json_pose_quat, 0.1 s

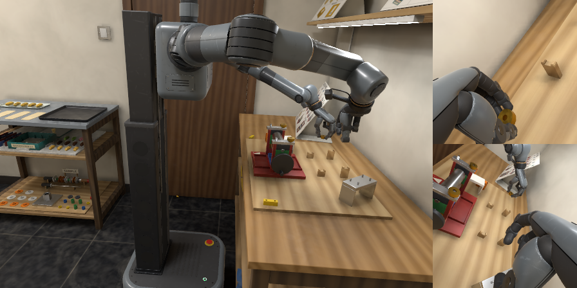R 570 -212 987, 0 1 -100, 26 97 1, 28, tips 18 16 108, 27 77 109, 6 44 75, -13 40 66. L 673 261 832, 1 -1 -100, -91 42 -1, 18, tips 16 -28 124, 25 -63 124, 6 -63 125, -13 -40 60. Base. Camera 214 -1068 1283, -4 93 -37, 100 6 4
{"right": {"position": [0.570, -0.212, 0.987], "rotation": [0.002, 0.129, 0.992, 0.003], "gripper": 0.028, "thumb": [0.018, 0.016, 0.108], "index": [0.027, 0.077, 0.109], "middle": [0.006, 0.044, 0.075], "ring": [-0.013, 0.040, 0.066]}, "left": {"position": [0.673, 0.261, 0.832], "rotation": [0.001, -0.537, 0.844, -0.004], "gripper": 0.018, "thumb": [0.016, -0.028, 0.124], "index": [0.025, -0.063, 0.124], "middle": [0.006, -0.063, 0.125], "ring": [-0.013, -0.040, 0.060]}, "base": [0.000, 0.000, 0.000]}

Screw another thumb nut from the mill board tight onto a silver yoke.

{"right": {"thumb": [0.017, 0.017, 0.108], "index": [0.026, 0.076, 0.109], "ring": [-0.013, 0.040, 0.067]}, "left": {"position": [0.625, 0.236, 0.863], "rotation": [-0.001, -0.467, 0.884, -0.004], "gripper": 0.004, "thumb": [0.020, -0.060, 0.111], "index": [0.024, -0.047, 0.119], "middle": [0.006, -0.047, 0.117], "ring": [-0.013, -0.041, 0.059]}}
